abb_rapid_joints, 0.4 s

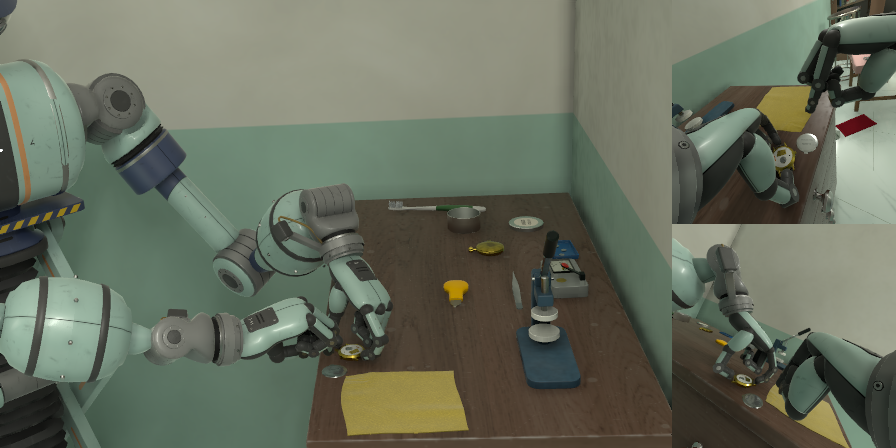R joints 81 9 -105 71 -128 -9 -137, 605 206 51, 13 67 -74, 40 64 65, 0, tips 21 45 80, 17 48 125, 6 44 75, -10 40 66. L joints 24 24 -1 107 34 -90 17, 573 276 4, -1 -24 -97, -100 -1 1, 27, tips 16 -19 107, 16 -76 108, 6 -45 63, -11 -43 56. Torso joints 302. Camera 1538 -554 680, -71 61 -35, 66 75 -6
T_ROB_R: MoveAbsJ [81.3,8.7,-105.2,71.1,-127.6,-8.9,-136.7], vmax, fine, tool0;
T_ROB_R: g_MoveTo 0.0;
T_ROB_R: Set_thumb [21.4,44.6,80.1];
T_ROB_R: Set_index [17.1,48.0,124.6];
T_ROB_R: Set_middle [6.2,43.5,74.5];
T_ROB_R: Set_ring [-9.9,40.2,66.2];
T_ROB_L: MoveAbsJ [24.3,24.3,-1.2,107.3,33.9,-90.0,17.1], vmax, fine, tool0;
T_ROB_L: g_MoveTo 27.1;
T_ROB_L: Set_thumb [16.1,-18.5,107.0];
T_ROB_L: Set_index [16.1,-75.8,107.9];
T_ROB_L: Set_middle [6.2,-45.5,62.8];
T_ROB_L: Set_ring [-10.7,-43.3,55.8];
Set_torso [301.7];

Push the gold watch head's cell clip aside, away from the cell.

T_ROB_R: MoveAbsJ [80.8,5.9,-112.9,65.4,-127.3,-27.4,-126.0], vmax, fine, tool0;
T_ROB_R: Set_thumb [21.4,44.5,80.1];
T_ROB_R: Set_index [17.1,48.4,124.7];
T_ROB_R: Set_middle [6.5,43.5,74.6];
T_ROB_R: Set_ring [-9.9,40.2,66.1];
T_ROB_L: g_MoveTo 11.9;
T_ROB_L: Set_thumb [16.1,-26.6,104.9];
T_ROB_L: Set_index [17.2,-67.0,105.5];
T_ROB_L: Set_middle [6.3,-45.5,62.7];
T_ROB_L: Set_ring [-10.8,-43.4,55.8];
